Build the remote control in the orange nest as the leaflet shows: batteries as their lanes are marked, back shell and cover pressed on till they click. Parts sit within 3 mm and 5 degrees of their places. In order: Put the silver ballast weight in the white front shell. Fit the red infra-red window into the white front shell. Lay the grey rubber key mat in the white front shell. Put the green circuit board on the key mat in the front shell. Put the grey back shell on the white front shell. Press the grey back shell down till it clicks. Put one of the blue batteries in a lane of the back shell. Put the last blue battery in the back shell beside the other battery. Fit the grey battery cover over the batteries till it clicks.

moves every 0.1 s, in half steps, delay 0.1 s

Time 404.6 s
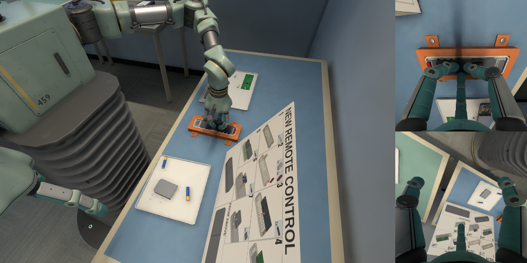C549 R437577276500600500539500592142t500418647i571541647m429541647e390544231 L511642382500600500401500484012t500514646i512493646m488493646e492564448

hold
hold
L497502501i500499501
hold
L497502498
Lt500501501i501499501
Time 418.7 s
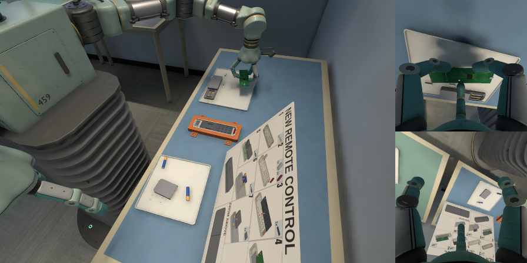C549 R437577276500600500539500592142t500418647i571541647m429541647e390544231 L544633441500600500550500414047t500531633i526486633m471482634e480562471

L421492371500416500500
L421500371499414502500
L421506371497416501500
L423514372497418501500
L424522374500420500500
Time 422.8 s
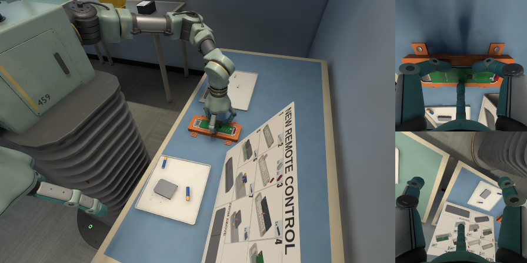C549 R437578276500600500539500592142t500418647i571541647m429541647e390544231 L510646385497600494599504517047t500531633i526486633m471482634e487579454

L497494501t500504503i506495505m498499503
L499492502t500506505i506495505m498499504
L499492502i506496505m498499503
L499492502t500505503i506496505
L499490502t500504501i505497503
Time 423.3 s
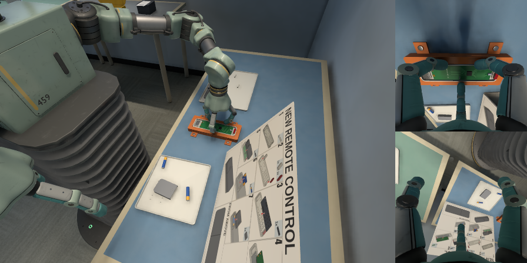C549 R437578276500600500539500592142t500418647i571541647m429541647e390544231 L510644385497600494598504517058t500537638i532481639m468482638e487578454

L499484502t500500498
L497476501t500498499
L497466501t500498500i498502498
L497462501i497502498
L497462501t500500501
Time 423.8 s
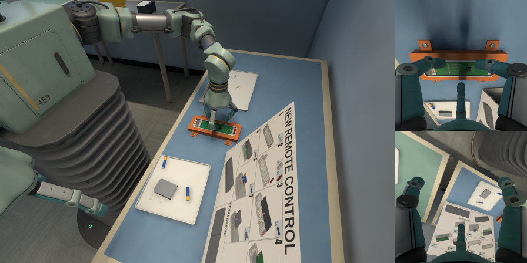C549 R437578276500600500539500592142t500418647i571541647m429541647e390544231 L510639385497600494599504517059t500537638i533481639m468482638e488575455

L497466501
L497478501
L500488500
hold
hold
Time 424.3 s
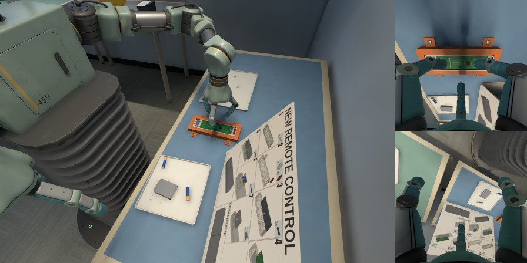C549 R437578276500600500539500592142t500418647i571541647m429541647e390544231 L510635385497600494599504517059t500537639i532481638m468482638e488573455

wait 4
Lt500502501i501499501m498499501
Lt500512507i510494507m489494507
Lt500528510i524486510m475486510
Lt500537506i533482506m467481506
Li523487502m477487502
Lt500513499i516491498m484491498
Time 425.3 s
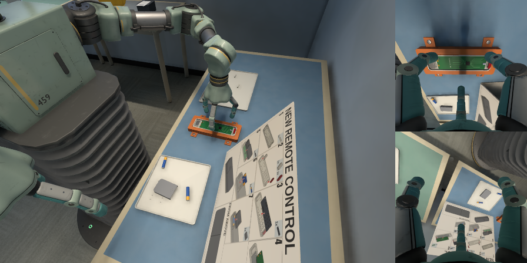C549 R437578276500600500539500592142t500418647i571541647m429541647e390544231 L510635385497600494599504517125t500571648i561465648m439465648e488573455

Lt500509499
Lt500506499
Lt500503499
hold
Lt500499500e500510496
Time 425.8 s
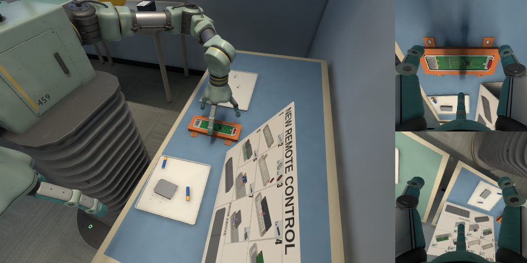C549 R437578276500600500539500592142t500418647i571541647m429541647e390544231 L510635385497600494599504517142t500583647i571459647m429459646e488573455

Le497524498
Le495538493
Le493544492
Le492544489
Le492544489
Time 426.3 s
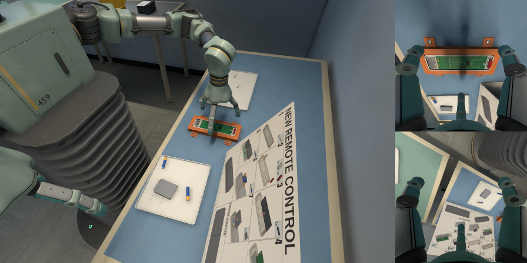C549 R437577276500600500539500592142t500418647i571541647m429541647e390544231 L510635385497600494598504517142t500582647i571459647m429459646e487581454

hold
hold
hold
hold
hold
L499494511500494500500t500494500i495503500m505503500
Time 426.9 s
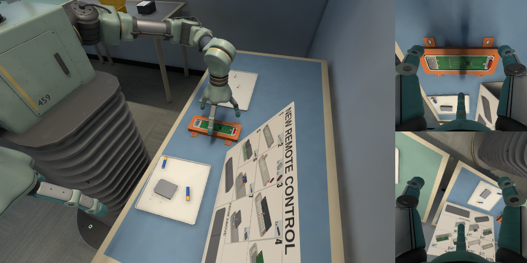C549 R437577276500600500539500592142t500418647i571541647m429541647e390544231 L510635385497600494598504517142t500582647i571459647m429459646e486584454

L497488521500488500500t500488500i489506500m511506500
L497484542501476498500t500489500i490506500m510506500
L495480557501466498500t500491500i490505500m510505500
L496480576503454499500t500494500i490506500m510506500e470498554
L495480587502446501500t500495500i490506500m510506500
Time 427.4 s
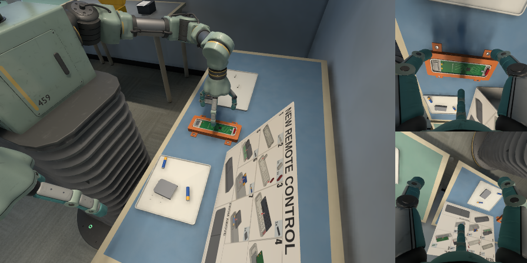C549 R437578276500600500539500592142t500418647i571541647m429541647e390544231 L510632395499600494593503537115t500566647i556468647m444468647e482583462

L496484592502438501500t500495500i490506500m510506500
L495488594503436499500t500493500i490506500m510506500
L495492594504436500500t500492500i491505500m509505500
L496496592504436500500t500492500i496502500m504502500
L496498592503436502500t500491500i496502500m504502500
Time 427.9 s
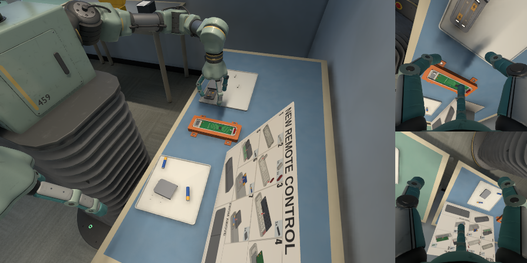C549 R437577276500600500539500592142t500418647i571541647m429541647e390544231 L510630416501600496564502577087t500556647i542476647m458476647e471580477

L496502592502436501500t500491500i498501500m502501500
L496504592502436501500t500501500i496502500m504502500
L496508592503436502500t500497500i491505499m509505499
L495510594503436502500t500499500i499501500m501501500
L496514592503438502500t500493499i496502499m504502499
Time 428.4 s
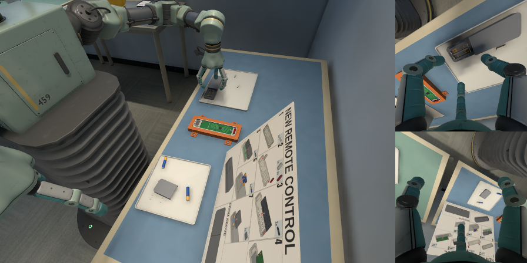C549 R437577276500600500539500592142t500418647i571541647m429541647e390544231 L510632438501600499517501599072t500549647i536479646m464479646e460575489

L496516585502446501500t500498499i504498500m496498500
L496516571502456501500t500499500
L496514553502468501500
L496510535500478500500m498499500
L497504517
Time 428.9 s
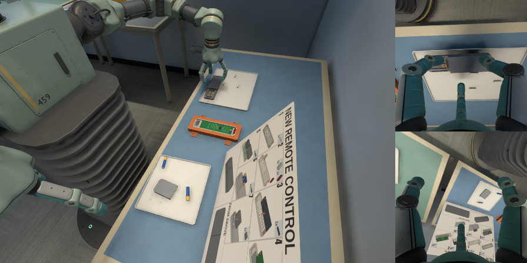C549 R437577276500600500539500592142t500418647i571541647m429541647e390544231 L509636453500600500483500599076t500547647i539477646m460477646e453568495

L497500505500496500500
L497498501
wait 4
L496496500
hold
hold
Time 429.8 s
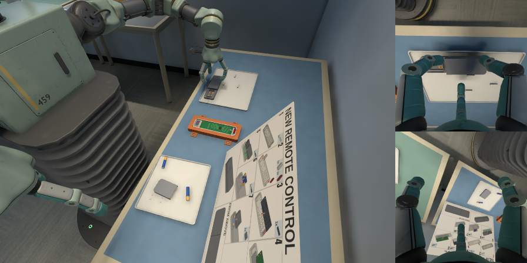C549 R437577276500600500539500592142t500418647i571541647m429541647e390544231 L509636454500600500482500598076t500547647i540477646m460477646e453567495

L497496498
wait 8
L498506499
L500516500
L500524500
L500526500
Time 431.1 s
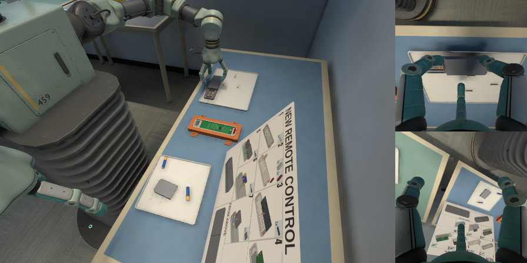C549 R437577276500600500539500592142t500418647i571541647m429541647e390544231 L509638454500600500482500598076t500547647i540477646m460477646e453569495

L498524499
L498520499
L498514499
L497512501
L496508500
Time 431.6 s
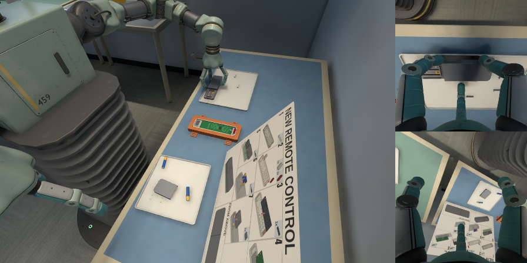C549 R437577276500600500539500592142t500418647i571541647m429541647e390544231 L510643454500600500482500598076t500547647i540477646m460477646e453571494

L496504500
L498500499
hold
L498498499t500496500i496502500m504502500
Lt500492500i494503500m506503500
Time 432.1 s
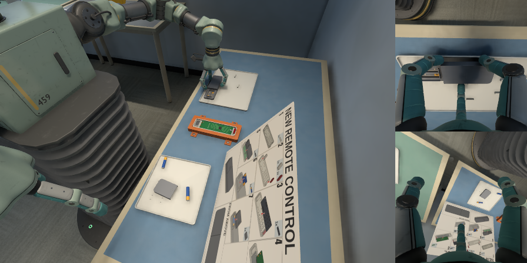C549 R437577276500600500539500592142t500418647i571541647m429541647e390544231 L510645454500600500482500598076t500546647i539477646m460477646e453572494

Lt500496499
Lt500497500i498501500m502501500
Lt500495500m499500500
Lt500495500
Lt500499500i497502500m503502500
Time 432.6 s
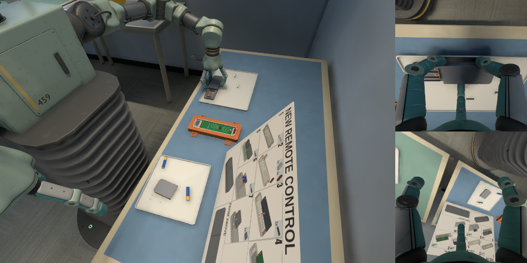C549 R437577276500600500539500592142t500418647i571541647m429541647e390544231 L510645454500600500482500598065t500538647i535480647m463478646e453572494

Lt500497499i492504499m510506499
Lt500493498i488507497m515508497
Lt500491497i488506496m515508496
Lt500489498i487505497m516509496
Li489502498
Lt500492498i489501498m515509496
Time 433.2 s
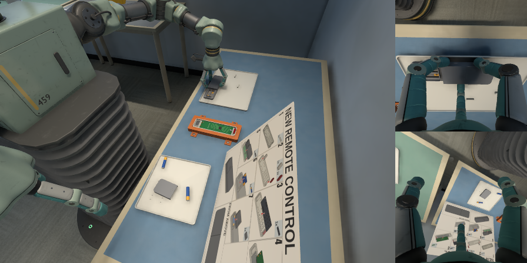C549 R437577276500600500539500592142t500418647i571541647m429541647e390544231 L510645454500600500482500598057t500535646i530486645m465479647e453572494

L497492501i490498498m514511496
L497488501t500494498
L497482501
L497478498
L498472499i490498499
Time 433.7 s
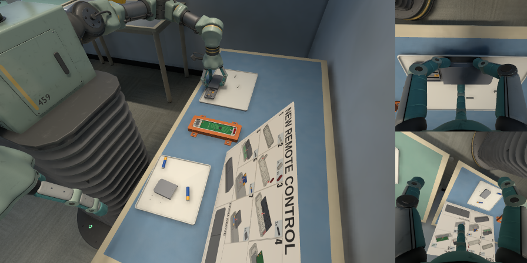C549 R437577276500600500539500592142t500418647i571541647m429541647e390544231 L510643454500600500482500598057t500534646i529485645m464479647e453571495

L497468501
L497464501t500493498i491504497m516509496
L496464500
L497470498
L498476499
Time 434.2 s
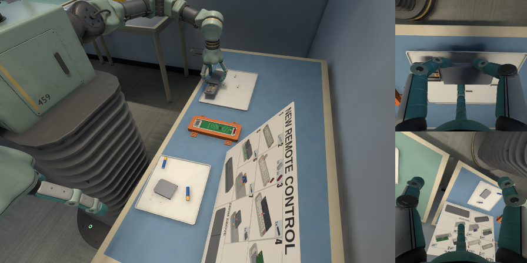C549 R437577276500600500539500592142t500418647i571541647m429541647e390544231 L510636454500600500482500598055t500534646i528487645m464479647e453568495

hold
Li491500498
hold
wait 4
L498488483500508500500
L499478461500522500500i491499498m515510496
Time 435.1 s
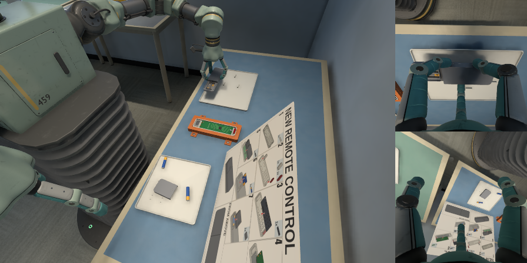C549 R437577276500600500539500592142t500418647i571541647m429541647e390544231 L510634454500600500482500598055t500534645i528487645m464479647e453568495

L501468425500544500500
L503464396500564500500
L505470374500580500500
L505478365500588500500
L505492365500592500500
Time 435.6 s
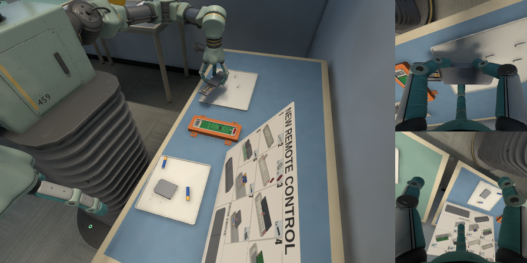C549 R437577276500600500539500592142t500418647i571541647m429541647e390544231 L511628433500600500526500597055t500534645i528486645m463480647e466577484

L505502365498592499500
L504512367498592499500
L505522365498592499500
L505532369500588500500i490498498m516509496
L504538378500580500500
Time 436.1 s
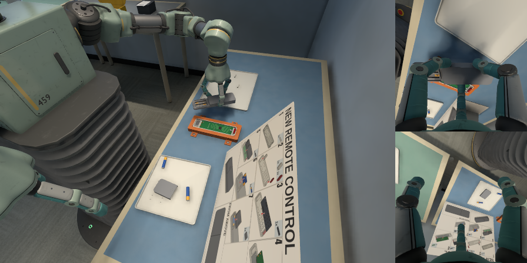C549 R437577276500600500539500592142t500418647i571541647m429541647e390544231 L512631402500600500584500554055t500534645i528486645m463480647e482582462

L503536405498560499500
L501528434498540499500
L500516468
L498506487
L498500499498500499500
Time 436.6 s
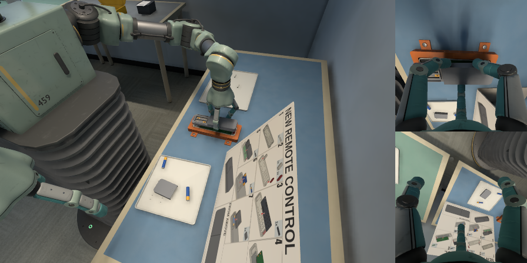C549 R437578276500600500539500592142t500418647i571541647m429541647e390544231 L513638384500600500598500520055t500533645i528486645m463479647e487585450

hold
hold
L499496502
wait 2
L501496503
hold
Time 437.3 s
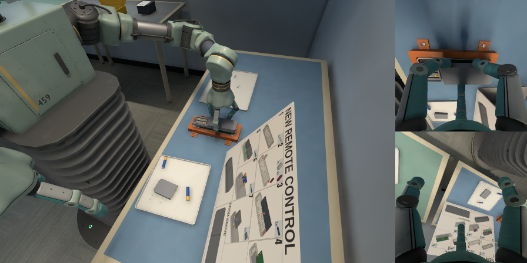C549 R437578276500600500539500592142t500418647i571541647m429541647e390544231 L513638384500600500598500520055t500533645i528486645m463479647e487585450

hold
Lm517508496
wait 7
L497498501
hold
hold
L497500501499502502500
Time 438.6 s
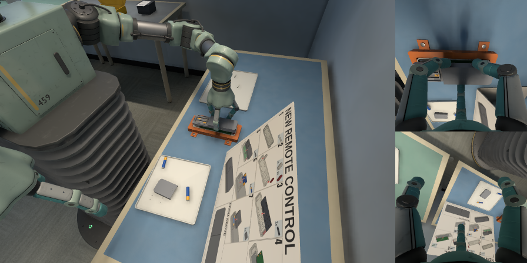C549 R437578276500600500539500592142t500418647i571541647m429541647e390544231 L513638385500600500598500520055t500533645i528485645m464479647e487585450

L497502501
L497504501496502503500
L499504502
L499506502t500496499m517509496
L499508502
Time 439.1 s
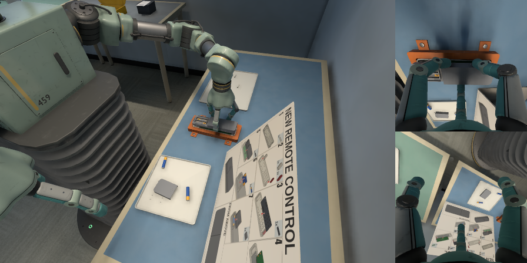C549 R437578276500600500539500592142t500418647i571541647m429541647e390544231 L513639385498600498598502518055t500533645i528486645m464479647e487586451

L497508501
L497508501
L497506501
L497504501
L499502502
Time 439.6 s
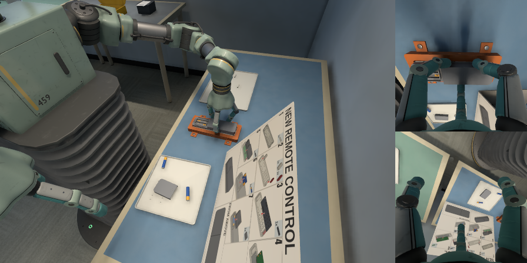C549 R437578276500600500539500592142t500418647i571541647m429541647e390544231 L513641385498600498598502518055t500533645i528486645m464479647e486588451

L500502500
hold
L497502501t500497499i494500498m513507497
L497502501t500499500i497499500m504503500
Lt500501500i500499500m499500500
Lt500502500i502498500m498499500
Lt500503500i503498500m498498500
Lt500504500i504497500m497498500
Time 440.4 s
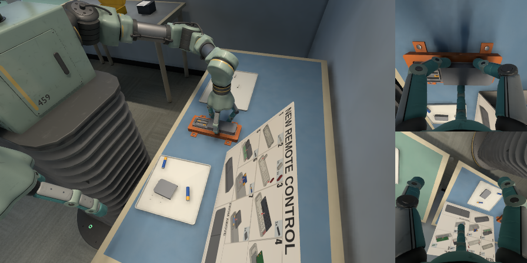C549 R437578276500600500539500592142t500418647i571541647m429541647e390544231 L513642385498600498598502518060t500535645i530485645m461477647e486588451

Lt500507501i508494501m497498500
Lt500506501m499500500
Lm502502500
Lt500502500m503502499
Li500499500
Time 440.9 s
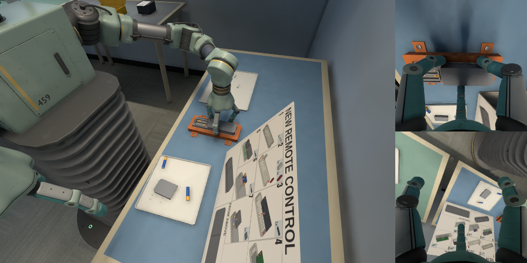C549 R437578276500600500539500592142t500418647i571541647m429541647e390544231 L513642385498600498598502518071t500542646i538479646m461477647e486588451

L499492502t500501500m502501500
L497486501
L491476500
L485472498
L487476499
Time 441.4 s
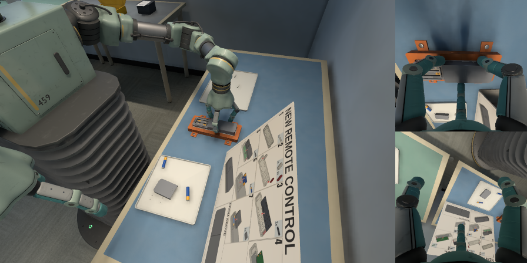C549 R437578276500600500539500592142t500418647i571541647m429541647e390544231 L512639384499600498598502518071t500543646i537479646m462478647e486586451

hold
hold
hold
L483490497t500497500i498501500m502501500
L468484496t500495499i493504499m507504498
L470484497t500497500i498501500m503502500
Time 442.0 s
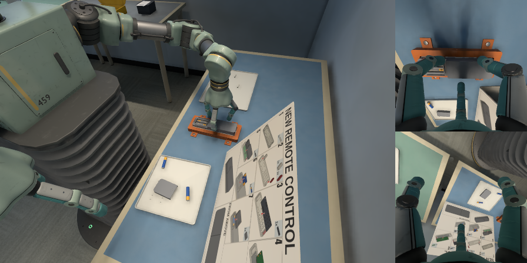C549 R437578276500600500539500592142t500418647i571541647m429541647e390544231 L510637384498600498598502518068t500542646i536479646m463479647e487585451

Lt500491500i492504500m508505500
L496496500t500489501i491505501m509505501
L498498499499500502500t500489500i490505500m510506500
Lt500488500i490506500m510506500
Lt500488500i490506500m510506500
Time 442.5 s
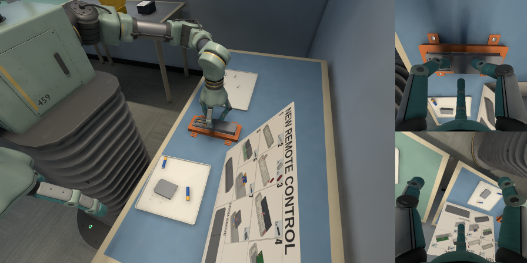C549 R437578276500600500539500592142t500418647i571541647m429541647e390544231 L507636384498600498598502519041t500528646i525485646m476486647e487585452

Lt500488500i490506500m510506500
Lt500488500i490506500m511506500
Lt500494498i493504497m508504497
Lt500483491i479512487m521512486
Lt500499500i497502500m502501500
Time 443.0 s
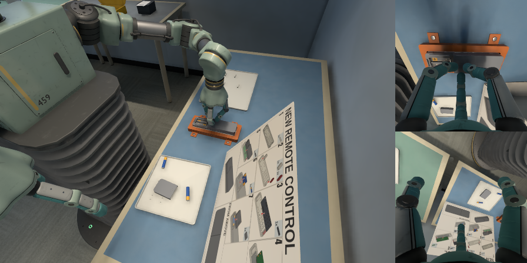C549 R437578276500600500539500592142t500418647i571541647m429541647e390544231 L507636383498600497598503518007t500511645i511494645m490494645e487585452

Lt500493497i491505495m509505495
Lt500498499i497501499m503502499
Lt500503501i503498502m496498502
Lt500501501i501499501m499499501
hold
Lt500500502i501500502m499499502
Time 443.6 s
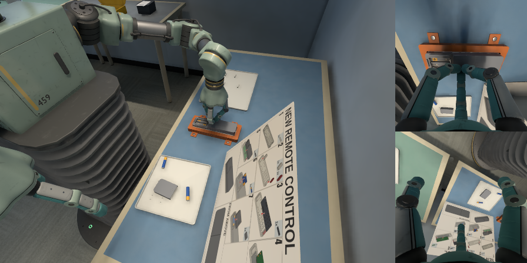C549 R437578276500600500539500592142t500418647i571541647m429541647e390544231 L507636383498600497598503518003t500509646i508495646m492495646e487585452

Lt500496498i494504497m506503497
Lt500501501i501500502m499500502
Li501499501
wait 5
L499502502
L499508502
L499512502
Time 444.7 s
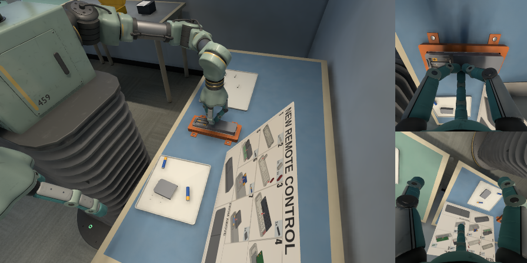C549 R437578276500600500539500592142t500418647i571541647m429541647e390544231 L507636384498600497598503518004t500510647i509495646m491495647e486586452

L497510501
L497510501
L497510501
L497514501m500500499
L497518501
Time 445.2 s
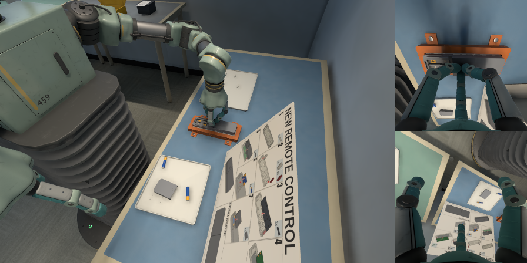C549 R436577276500600500539500592142t500418647i571541647m429541647e390544231 L507638384498600497598502519004t500510646i508495646m491495647e486587452

L497522501
L497524501
L496526503t500502501
L496530503t500501501
L496532503t500498499i496503498m504503498
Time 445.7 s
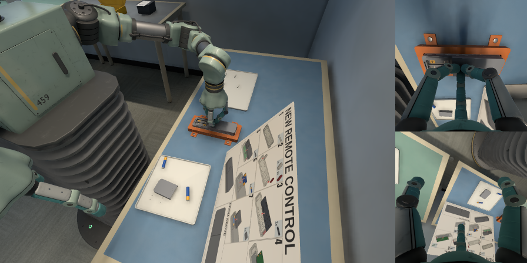C549 R436577276500600500539500592142t500418647i571541647m429541647e390544231 L507639383499600497598501519004t500509645i509494646m491494646e486587451

L496534503t500495498i492505496m508505496
L495534502t500492496i490507494m511507493
Lt500492496i489508493m512508492
Lt500491496i488508492m513509492
Lt500490495i486509491m515510490
Lt500488494i484510489m516510489
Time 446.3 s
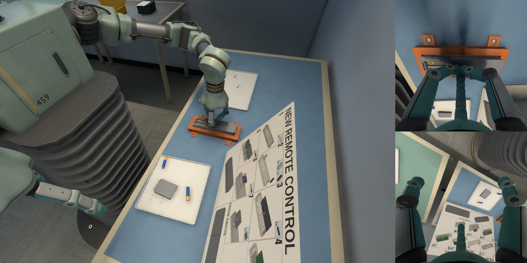C549 R436577276500600500539500592142t500418647i571541647m429541647e390544231 L508639383500600497598501519000t500506643i506496643m494496644e486587451

hold
Lm516510489
L490528501
L490518501
L490506501
L490494501
L490482501t500489494
L493468501t500493496i489507493m511507493
L496458503t500503500i500501499m500501499
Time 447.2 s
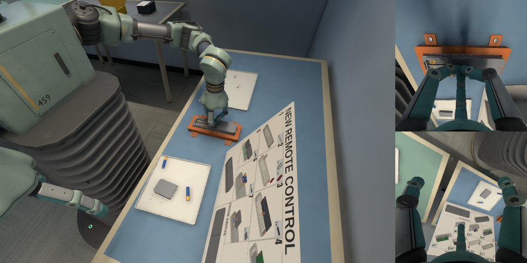C549 R437578276500600500539500592142t500418647i571541647m429541647e390544231 L507638383498600498598502518000t500506644i505496644m494496644e486586451

L497456501t500509502i507496502m493496502
L499460502t500509502i508495502m492495502
L500468500t500506502i506496502m494496502
L499476502
L497486501
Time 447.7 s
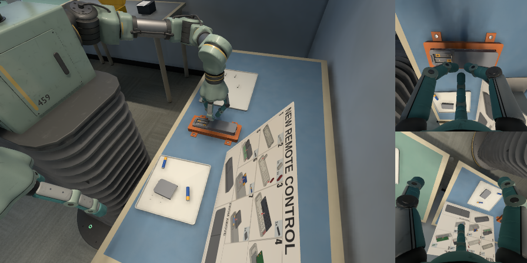C549 R437577276500600500539500592142t500418647i571541647m429541647e390544231 L507629384498600497598503518015t500516646i513492646m487492646e488581452

L497492501
hold
hold
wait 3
Lt500503502i504498502m497498502
Lt500519506i517490506m483490506
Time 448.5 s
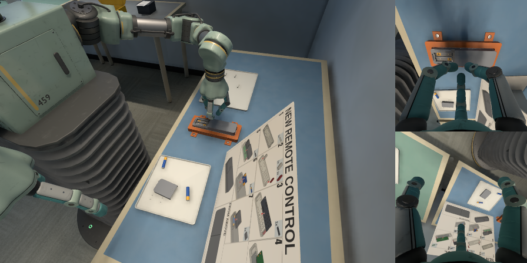C549 R437577276500600500539500592142t500418647i571541647m429541647e390544231 L507628384498600497598503518017t500517647i514492646m486492647e488581452

Lt500542506i537479506m463479506
Lt500556499i548472500m452472500
Lt500543494i541477494m459476494
Lt500526493
Lt500511496i511494496
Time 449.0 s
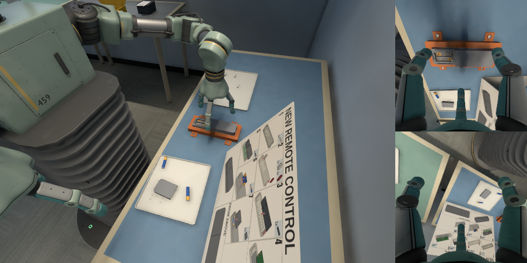C549 R437577276500600500539500592142t500418647i571541647m429541647e390544231 L507628384498600497598503518140t500579648i567461648m433461648e488581452

Lm496498498
hold
Lt500499500
hold
Le504484500
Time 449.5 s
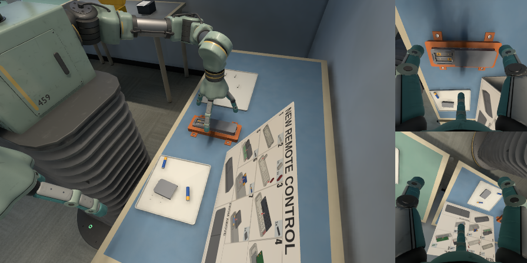C549 R437578276500600500539500592142t500418647i571541647m429541647e390544231 L507628384498600497598503518142t500582646i571459647m429459647e488581452

Le507468504
Le509456505
Le508456502
Le507460499
hold
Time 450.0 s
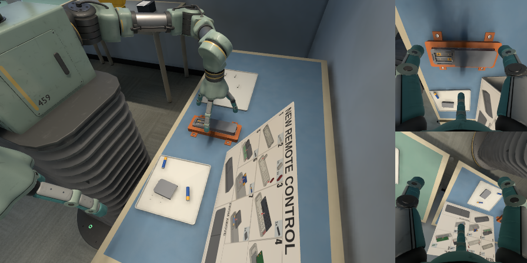C549 R437577276500600500539500592142t500418647i571541647m429541647e390544231 L507628384498600498598502518142t500582646i571459647m429459646e489572453

hold
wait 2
L496496500t500492500i493504500m507504500
L493498496t500487500i489506500m511506500
L490498494500502500500t500488500i490505500m510506500
L487498490t500492500i491505500m509506500
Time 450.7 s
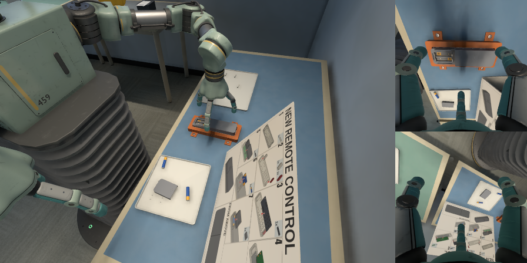C549 R437578276500600500539500592142t500418647i571541647m429541647e390544231 L507628383498600497598503519128t500572647i562464647m438464647e490571453

L484498488500504500500t500494500i491505500m510506500
L481498485t500496500i491505500m510506500
L476498482501504498500t500495500i491505500m510505500e508496482
L472498480501504498500t500493500i491506500m510505500
L470498476501506498500t500492500i491506500m510506500
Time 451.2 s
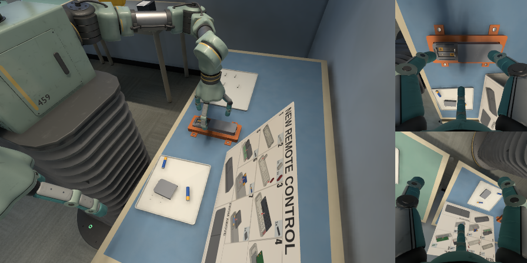C549 R437578276500600500539500592142t500418647i571541647m429541647e390544231 L503628380498600498599502516101t500562647i549471647m452472647e491571450

L466500474500506500500t500492500i491506500m510506498
L464502470500506500500t500492500i490506496m510506493
L462502469500506500500t500492500i490506491m510506489
L462502469500508500500t500492500i489506488m511506489
L462502469500508500500t500489494i490505489m510506492
